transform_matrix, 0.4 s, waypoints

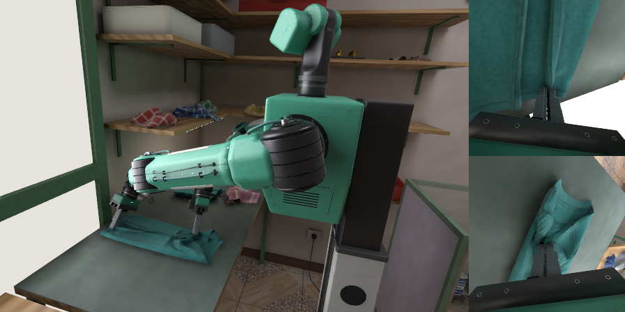R 407 -55 836, -5 56 -83, -46 72 52, 2. L 725 -1 822, 23 49 -84, 5 86 51, 2. Base. Camera 56 732 1387, 25 -93 -28, -96 -28 5
right matrix: -0.886 -0.460 -0.055 0.407 -0.410 0.722 0.557 -0.055 -0.217 0.516 -0.828 0.836; gripper: 0.002
left matrix: -0.973 0.046 0.228 0.725 0.154 0.860 0.486 -0.001 -0.174 0.508 -0.844 0.822; gripper: 0.002
base: 0.000 0.000 0.000

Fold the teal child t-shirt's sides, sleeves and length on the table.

right matrix: -0.879 -0.477 -0.026 0.409 -0.419 0.744 0.521 -0.058 -0.229 0.468 -0.853 0.838; gripper: 0.017
left matrix: -0.973 0.048 0.225 0.724 0.144 0.889 0.434 -0.005 -0.179 0.455 -0.872 0.824; gripper: 0.014
